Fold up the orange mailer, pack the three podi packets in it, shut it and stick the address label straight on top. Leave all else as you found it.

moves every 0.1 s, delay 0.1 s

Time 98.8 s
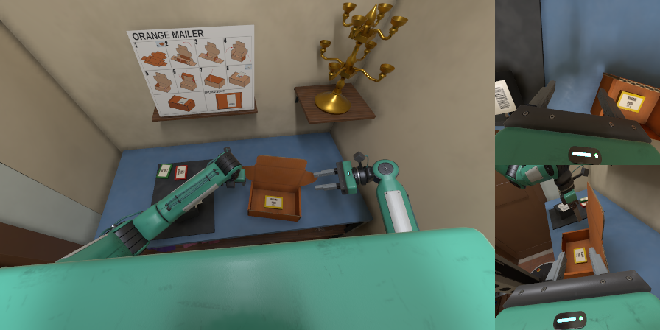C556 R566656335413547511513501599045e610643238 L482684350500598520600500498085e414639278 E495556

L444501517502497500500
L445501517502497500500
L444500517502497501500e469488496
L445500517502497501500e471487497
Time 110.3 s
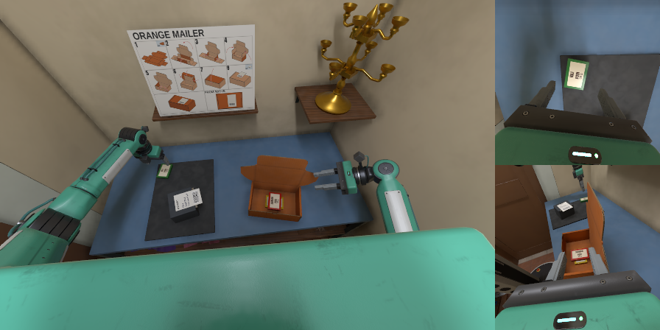C556 R567655335413548511513501599045e610643237 L392685378501599514600500493086e378618279 E495556

hold
hold
hold
L500517502
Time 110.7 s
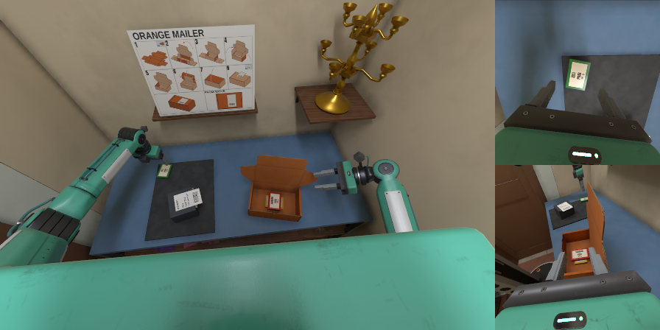C556 R567655335413548511513501599045e610643237 L392685378500599514600501493086e377618279 E495556

L500536504
L501546504
L501543504
L501534503
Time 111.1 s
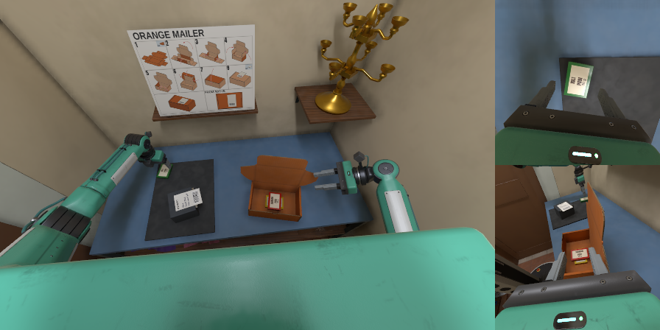C556 R567655335413548511513501599045e610643238 L392698379501599514600500493086e383621282 E495556

L500522501
L500510500
L500503499
hold
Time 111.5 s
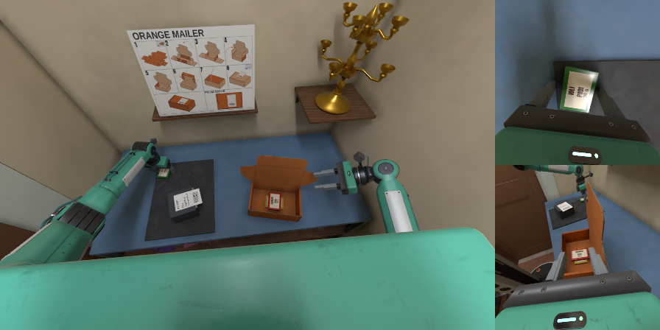C556 R567655335413548511513501599045e610643237 L392708380500599514600501493086e389623285 E495556

L500499499500499500460
hold
L500499499500500500500
hold
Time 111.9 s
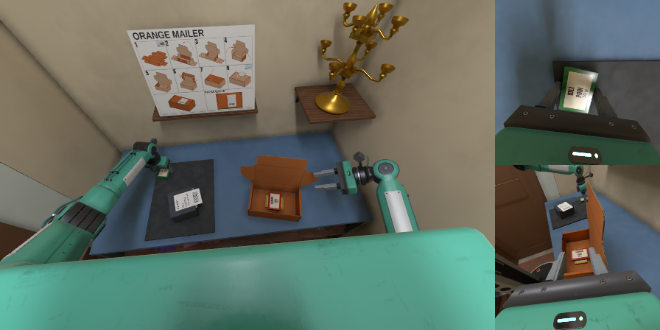C556 R567655335413548511513501599045e610643237 L392708381500599514600501493059e389623285 E495556

hold
hold
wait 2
L500478496
L500456493
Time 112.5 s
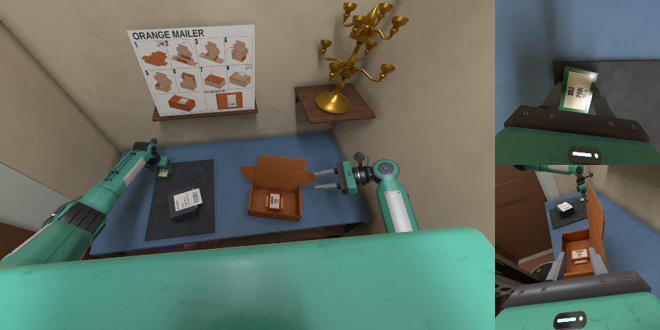C556 R567655335413548511513501599045e610643237 L392708380500599513600500493058e389623285 E495556

L501444490e472487486
L506447488
L521460485
L538477482499501500500
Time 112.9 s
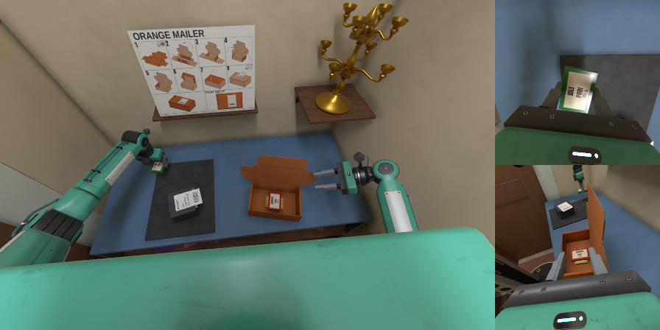C556 R567655335413548511513501599045e610643238 L394687377500599514600501493058e379619279 E495556

L550490481
L551496481500501500500
L553500480
L552500480
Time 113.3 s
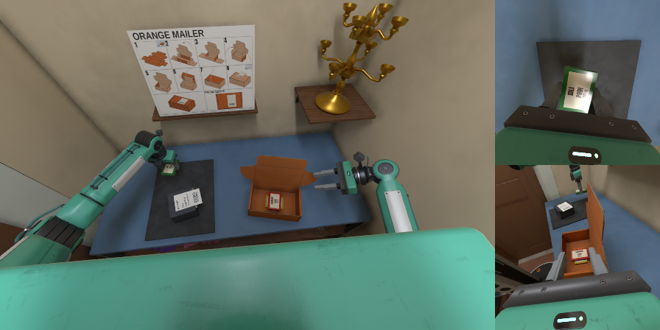C556 R567656335413547511513501599045e610643237 L413683369500599514600501492058e379622275 E495556

L552500480500501499500
L552500480
L551500480e518511503
L552500480
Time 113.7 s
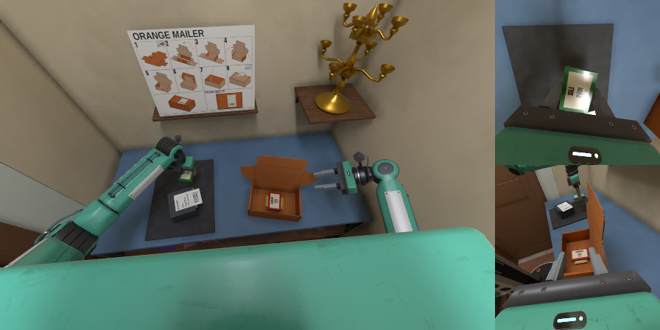C556 R567656335413548511513501599045e610643238 L435684361501599514600500491058e385628274 E495556

L552500481500501500500
L551500480
L551500480
L551500480
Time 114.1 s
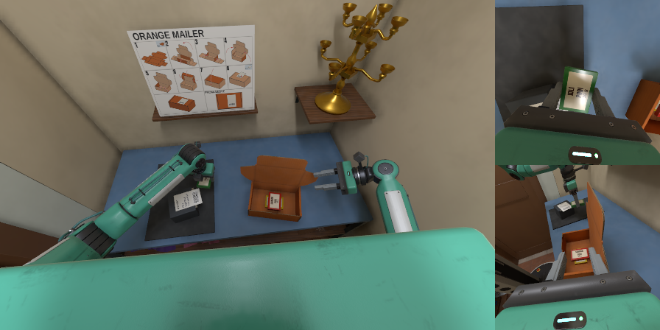C556 R567656335413548511513501599045e610643238 L456684354501599514600501490058e394633275 E495556

L551500481500501500500
L550500481
L550500480
L550500480e532508506
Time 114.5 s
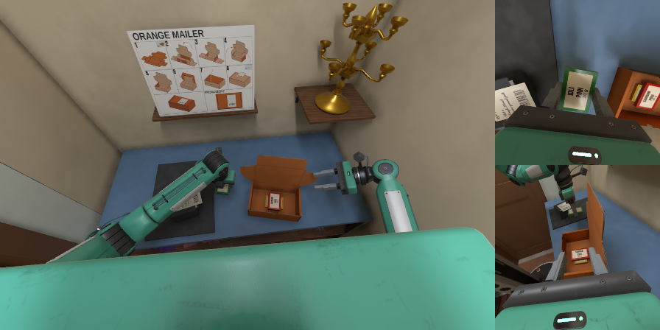C556 R567656335413548511513501599045e610643238 L477685346501599514599501489058e406638276 E495556

L551500481500501499500
L550500482
L551501483
L552502485500501500500
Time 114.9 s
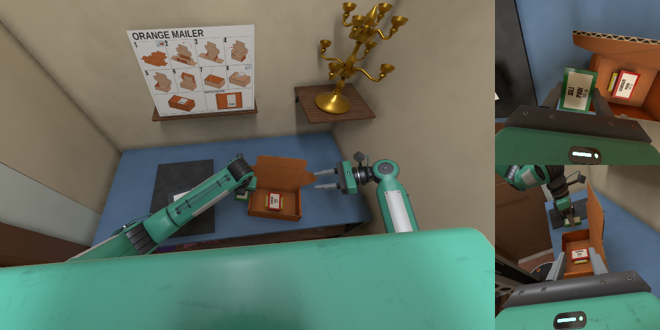C556 R566655335413547511513501599045e610643238 L499685338501599514599500488058e420641278 E495556

L553503489
L553504493
L554504495
L550504495e543492508
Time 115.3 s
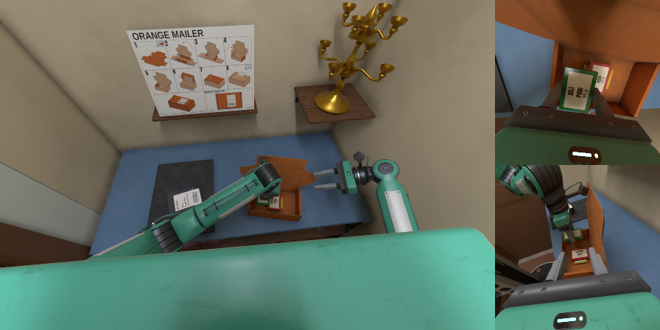C556 R566655335413548511513501599045e609643238 L521687335501599513599501488058e438642279 E495556

L531502496
L510500498
L499499499500501499500
hold
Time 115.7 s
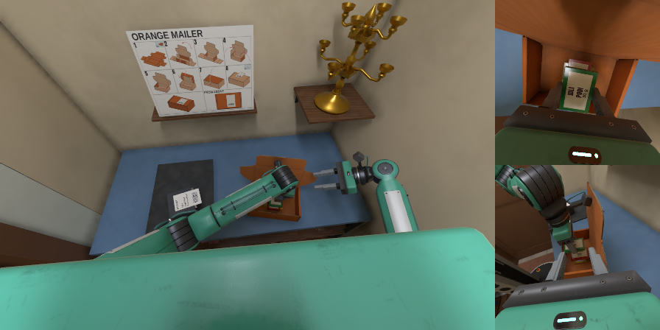C556 R566656335413547511513501599045e609643238 L532688334501599514599501487058e450640281 E495556

hold
hold
hold
L499511502
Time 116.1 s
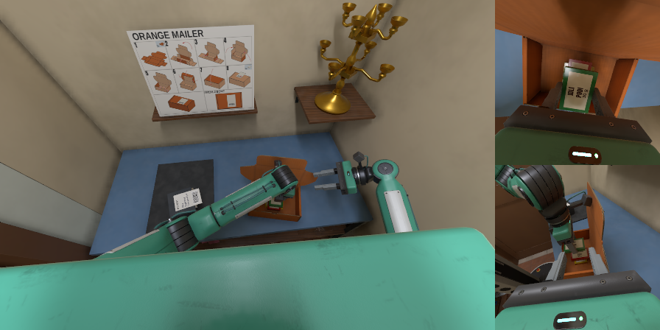C556 R566656335413547511513501599045e609643238 L532688334501599514599500487058e450640281 E495556

L499524504
L500530505
L501529505
L501523504
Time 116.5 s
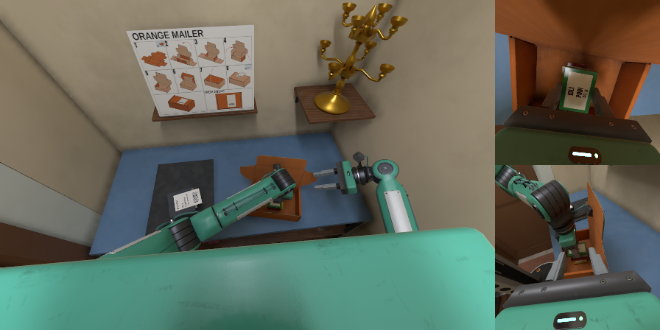C556 R566656335413548511513501599045e609643238 L533698336501599513599500487058e451640281 E495556

L499516502501500500518
L499507500
L499502499500500500500
hold
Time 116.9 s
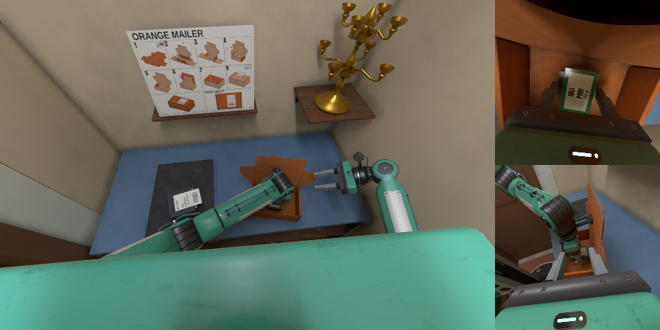C556 R566656335413547511513501599045e609643238 L532704337501599514599501487076e453640280 E495556

hold
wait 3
L498498499
hold
hold
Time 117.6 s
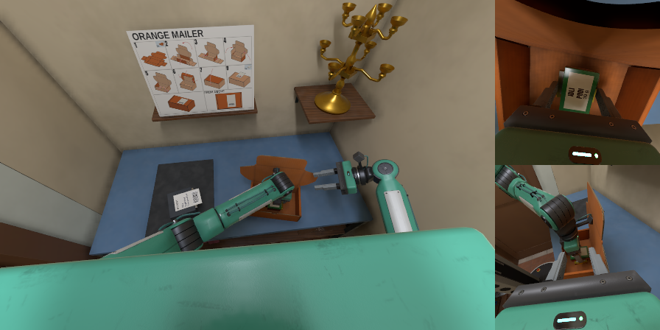C556 R566656335413547511513501599045e609643238 L532704337501599514599501487076e453640280 E495556

hold
R500499511501500500500 L499486497
R501499524 L499474496
R502499531 L498467495
R501500529501500500500 L495469495501502499482
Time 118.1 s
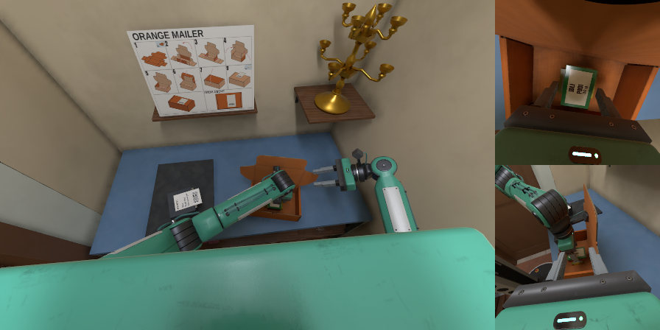C556 R567656341413547511513501599045e609643243 L532698336501599514599501487076e452640281 E495556

R490505519 L483471492503510496500e469503502
R478510508 L470474489506520493500e445504499
R471513502 L461475488507525490500e433502496
R470512502 L460475489508526489500e433498495
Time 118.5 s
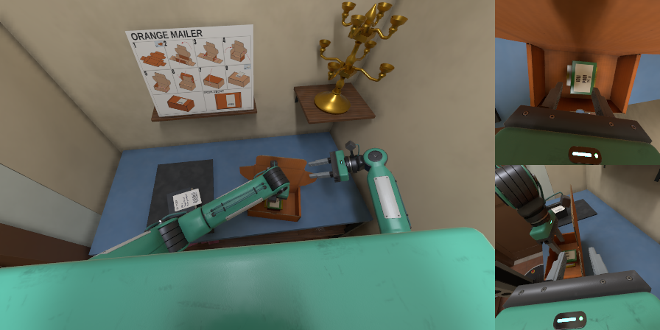C556 R563658349412547511513500599045e606643250 L526686333509598517596496473058e438641280 E495556

R472513503 L461474495508526490500
R475513504 L463473502508526490500
R486508502 L465471510507526490500
R494502500500500500460 L465471514507527490500
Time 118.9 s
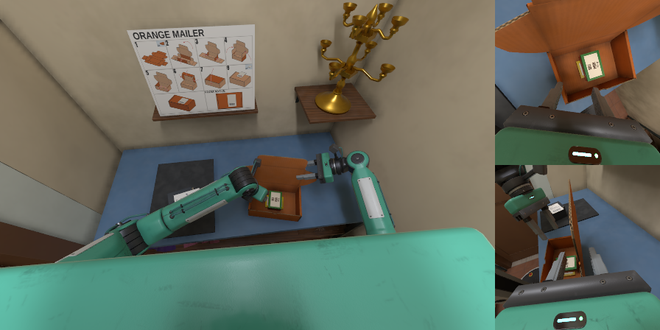C556 R552664351413547511513500599045e601646252 L511676332531593521578488439058e412639279 E495556

R499499499500500499460 L465469516508527490500
R499499498500500499465 L467471519508526489500
R500499498 L477476529507526489500
L488481541508526490500
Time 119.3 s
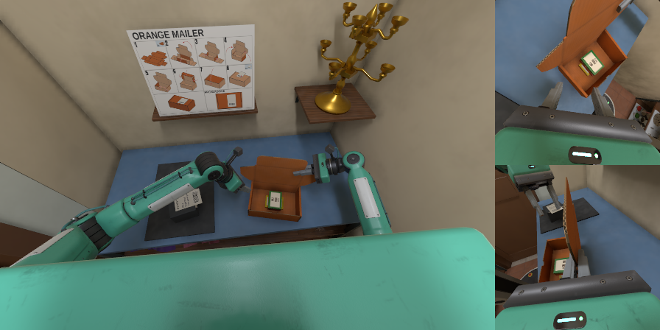C556 R551665351413548511513500599003e601646252 L497664338551585515548487413058e391628280 E495556

L502488548508526490500
L511494551508526490500
L514497550508526490500
L514499546507524490500
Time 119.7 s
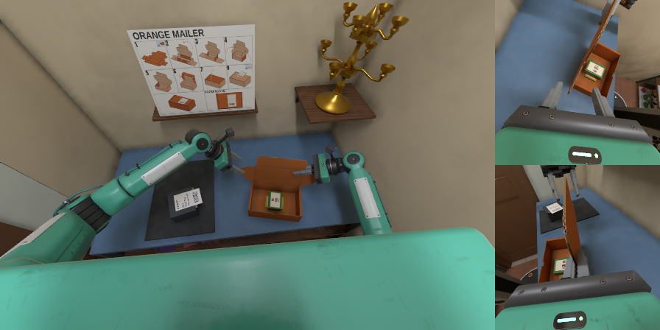C556 R551665351413548511513500599003e601646252 L496658358566575502511492401058e394620291 E495556

L509510532505516493500
L505521516
L501518504
R499499498501500500500 L499507499
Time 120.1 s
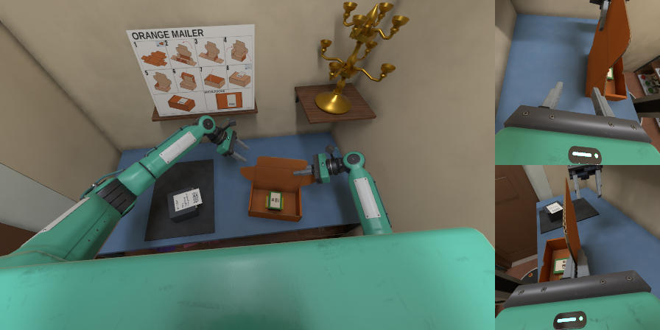C556 R551665350413548511513500599003e600646252 L500663372572568490487499401058e408619301 E495556

hold
hold
L501515496
L502528491500499500500
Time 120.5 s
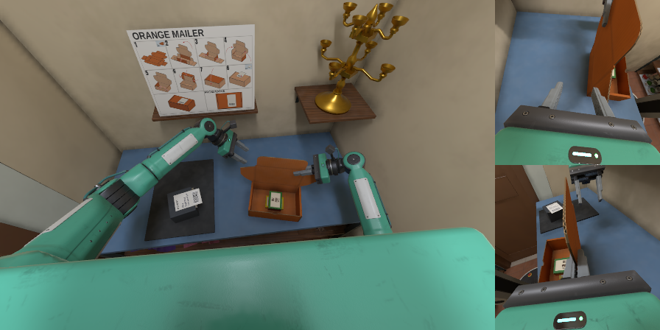C556 R551665351413548512513500599003e601646252 L500665373572568490487500401058e408619301 E495556

L498523482
L493507475
L494499472
L501499472
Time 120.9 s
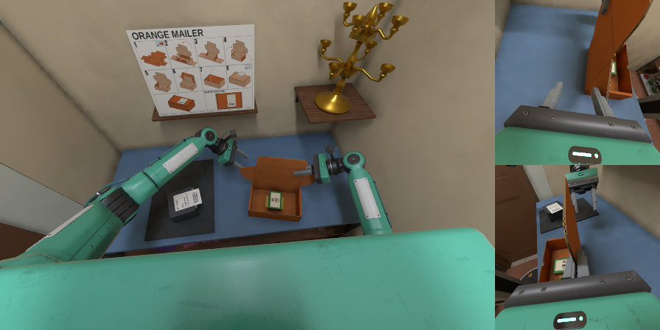C556 R551665350413548511513500599003e600646252 L499672367572568491488500401058e406624295 E495556

L509499475500500497500
L516499477499501494500
L521499482499501492500
L525499487499500491500
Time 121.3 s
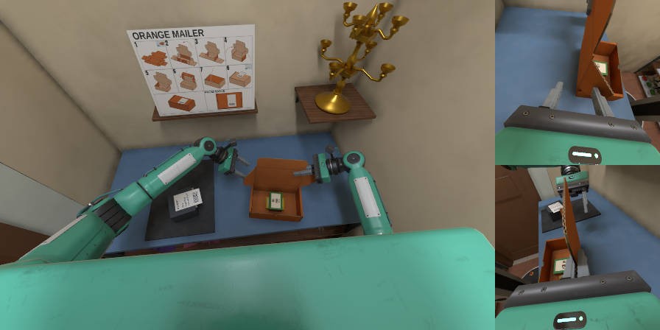C556 R551665350412547509511500599003e601646253 L503673356576565491488500401057e404629288 E495556

L528498493498500490500
L528499499498500490492
L527500501499500490500
L524502500499500490477
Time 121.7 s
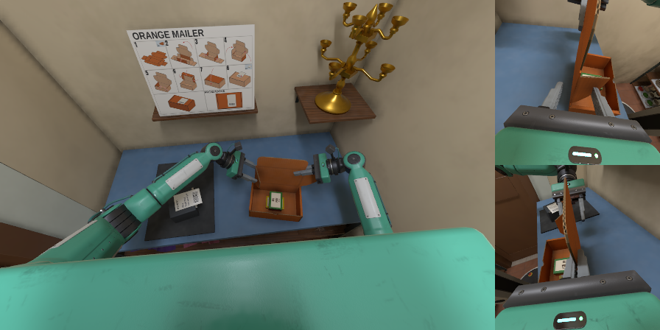C556 R551665351413548511513500599003e601646252 L513672354583555489488499401052e410632287 E495556

L515502500
L506502501
hold
hold
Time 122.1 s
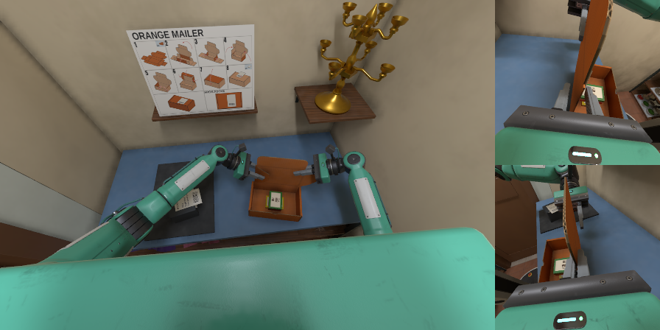C556 R551665351413548512513500599003e600646252 L519674355587548489488499401030e416634287 E495556

hold
L499499499500500499470
Le499498502
hold
hold
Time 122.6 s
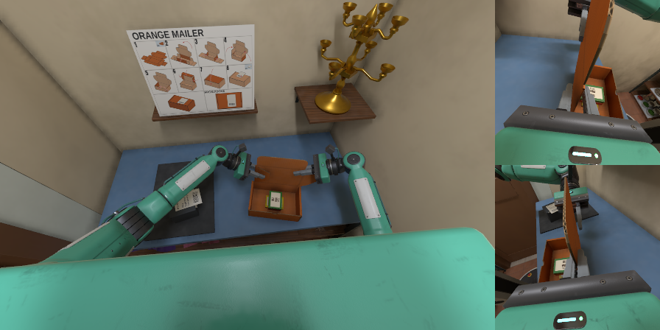C556 R551665351413548512513500599003e600646252 L520674354587547488487499401010e416634287 E495556

hold
hold
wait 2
R499499498500499500532
hold
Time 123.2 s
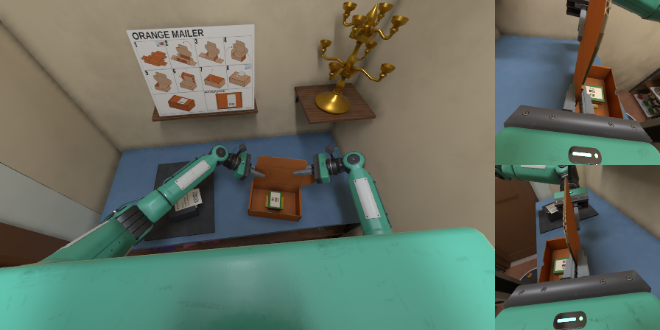C556 R551665351413548512513500599003e600646252 L520674354587547488486500401008e416634287 E495556

hold
hold
R508494498500500500523
R523486497
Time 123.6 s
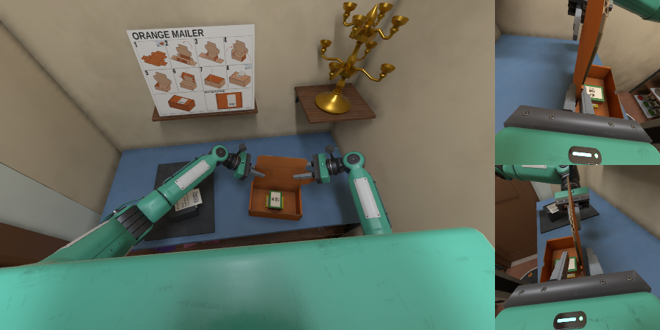C556 R551665351413547511513500599035e600646252 L519674355587547488487499401008e416634287 E495556

R535479496
R539477495
R535483502500500496500
R526495514499500489500
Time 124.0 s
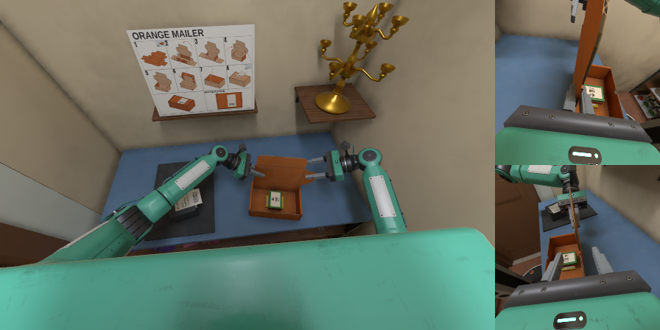C556 R563658350413548511513500599058e608643251 L519674355587547489487499401008e416634287 E495556

R520504525498500484500e513486532
R518507528498500482500e510485535
R514512525498500486500
R507521516499500492500
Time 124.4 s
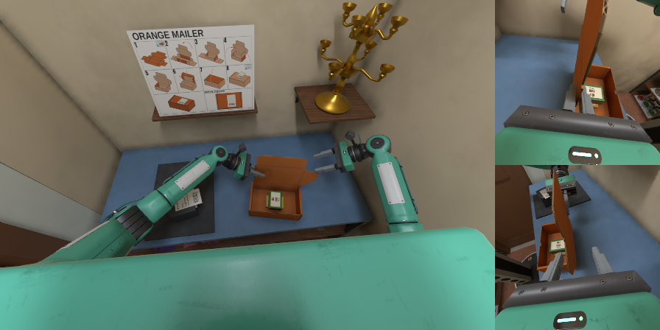C556 R573658358423563510512500599058e614638261 L519674355587547489487499401008e416634287 E495556

R501521508
R499511503
R499502500
hold
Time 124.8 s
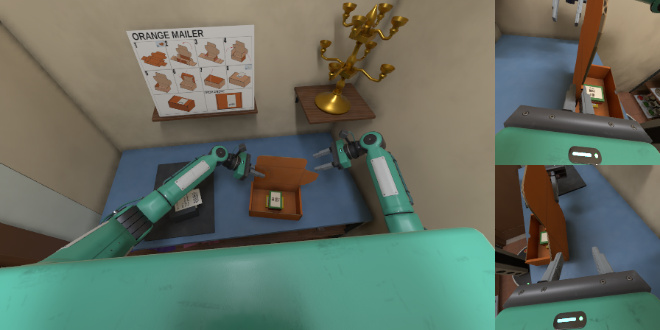C556 R576666363428569509512500599058e614637266 L519674355587547489488499401008e416634287 E495556

hold
hold
hold
R499498499
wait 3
R494514496
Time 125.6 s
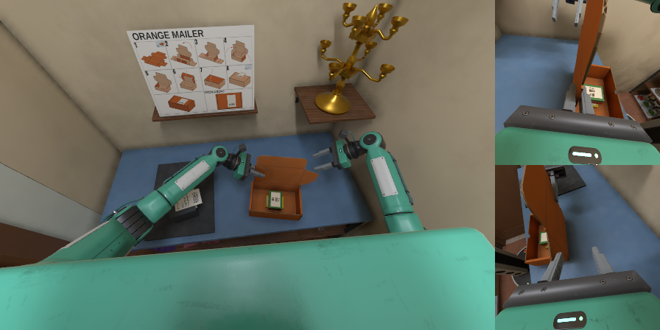C556 R576665363428569509512500599058e614637266 L519674355587547489488499401008e416634287 E495556

R491527491
R493523482
R499507475
R497500472
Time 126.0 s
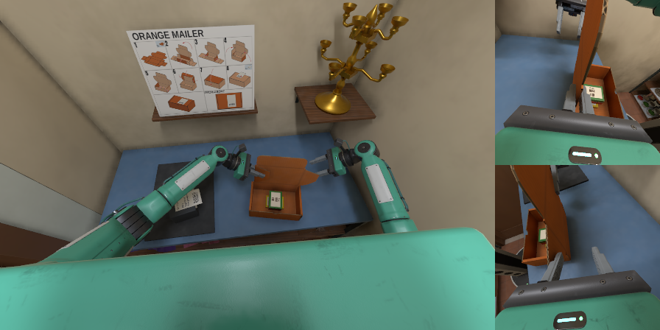C556 R574673359428569509512500599057e612639262 L520674354587547488487499401008e416634287 E495556

R491499473500500501500
R485499477500499503500
R479499481501499506500
R475498487501499508500
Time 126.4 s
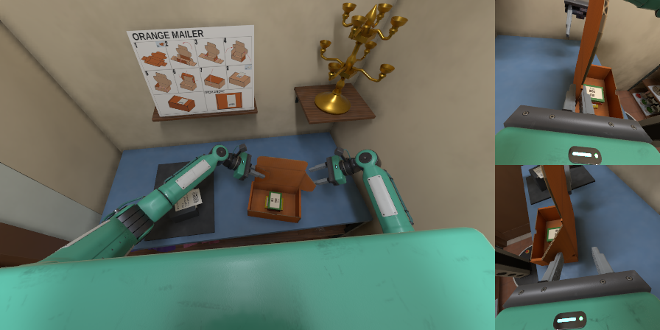C556 R570673349426567510513500599057e613640252 L519674354587547486484499401008e416634288 E495556

R472498492501499509500 L498499502501496500500
R471498500501500510500e479511503
R471499505501500510492e477511508
R473500507501500510500
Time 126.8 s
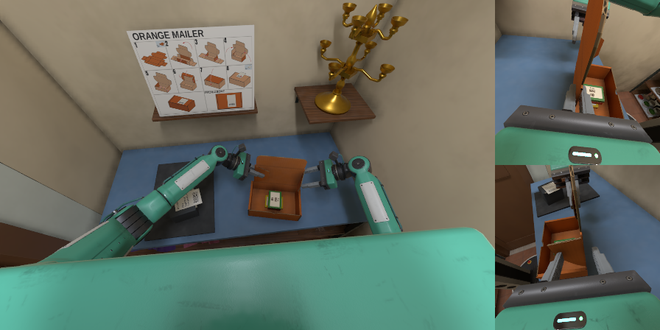C556 R559673348418556511513500599057e607644249 L519674355587547489487500401008e416634287 E495556

R477501506501500509480
R486502504501500506500
R494501502
hold
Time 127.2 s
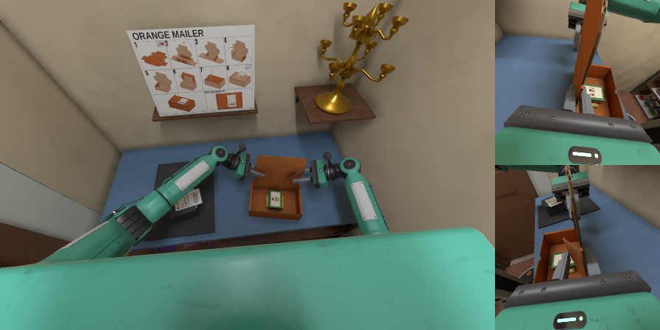C556 R552674350412547511512500599030e600647251 L519674355587547489488500401008e416634287 E495556

R499500500
R499500500500500500470
hold
hold
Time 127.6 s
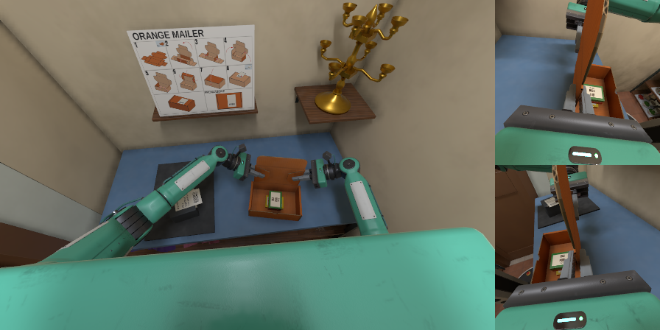C556 R552674351412547510512500599009e600647252 L519674354587547488487500401008e416634287 E495556

L500499500
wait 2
L497497500500498500540
L491494501500498500540
L479488502500498500540
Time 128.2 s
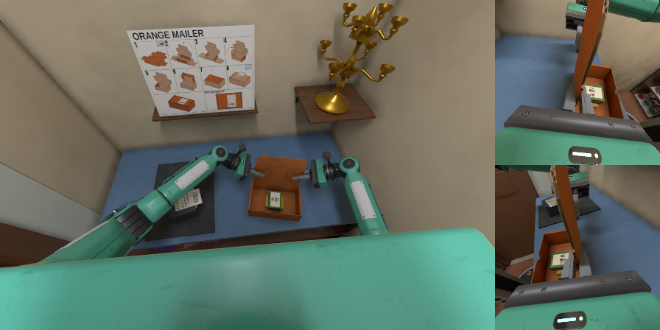C556 R551674351412547510511500599008e600647252 L519674355587548488487500401009e415634287 E495556

L469483503500499500519
L463480503
L466479506500500501500
L478479519500500507500
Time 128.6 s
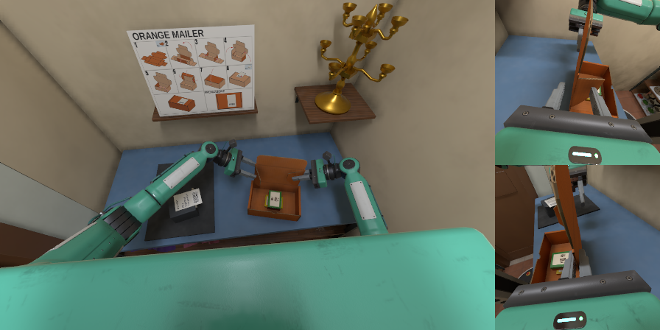C556 R552674351412547511512500599008e600647252 L508668356587548490488500401050e407632286 E495556

L495479532501500513500
L509476536502501517500
L519476530502500518500
L529475515503500518500
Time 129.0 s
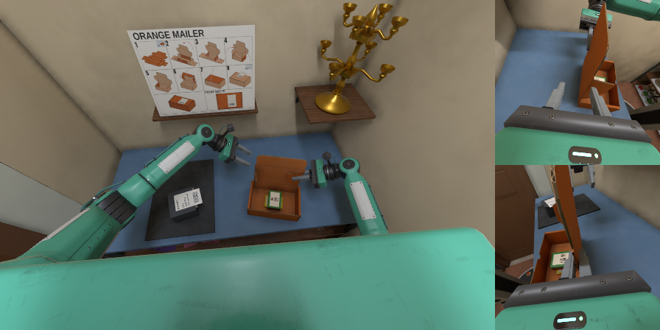C556 R552674351412547511512500599008e600647252 L505659367579561490488499401050e407623297 E495556

L537476501503500518500e526471534
L542480493502500518500
L544485490502500518500
L545493487502500518500
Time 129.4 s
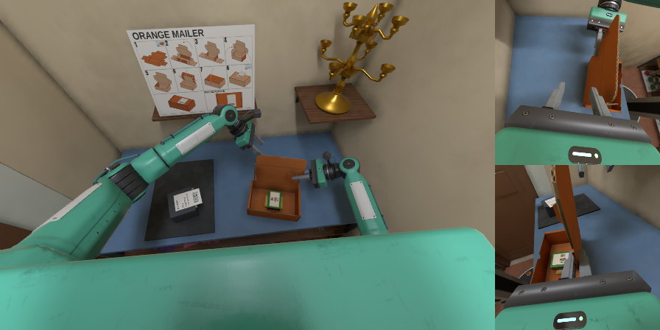C556 R551674350412547511512500599008e600647252 L519650371561579492488499401050e418611311 E495556

L541498486503500516500
L526500490502500511500
hold
hold
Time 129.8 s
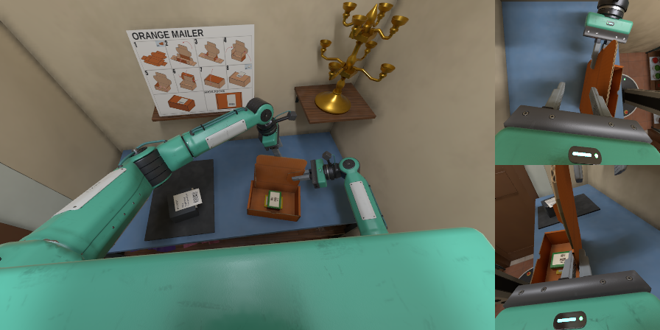C556 R551674350412547511512500599008e599647252 L535649366541591495488500401050e434604318 E495556

L497499499
hold
hold
L501499498
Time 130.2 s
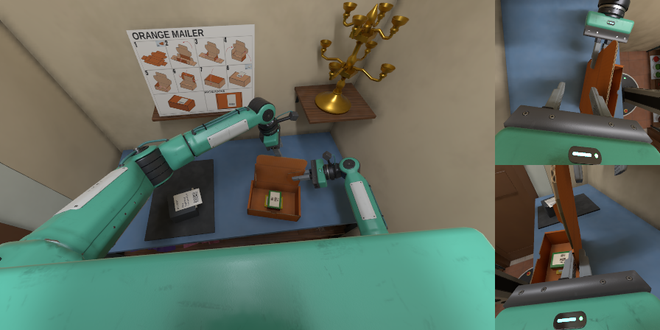C556 R551674350412547511512500599008e600647252 L535649366541591495488500401050e434603318 E495556

hold
hold
L499499498
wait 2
L499498491498501500500
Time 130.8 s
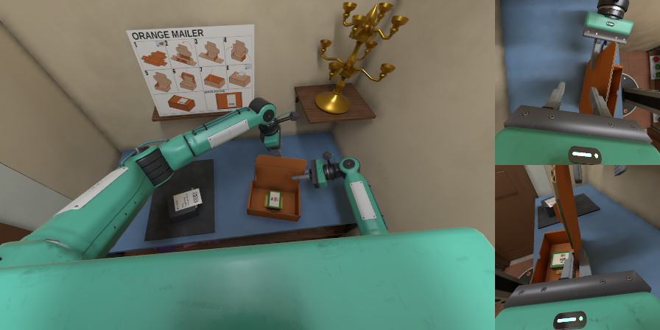C556 R551674350412547511512500599008e599647252 L535649366541591495488500401050e435604318 E495556

L498497483496502500500
L497500478493501501500
L496505479492500501500
L497510480490500501500
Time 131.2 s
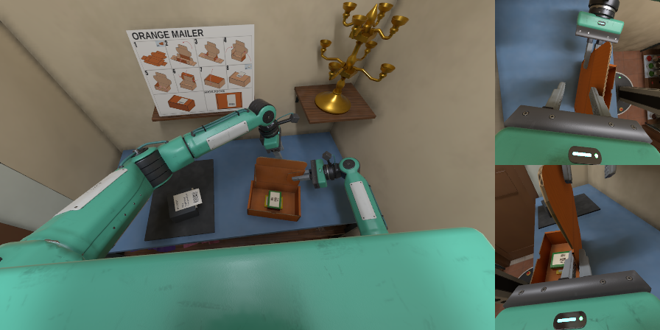C556 R551674350412547510511499599008e599647252 L535648361540591489487494401049e434605317 E495556

L497515481490501501497
L497519483490501502500
L497522486490500502491
L498522490490500502500
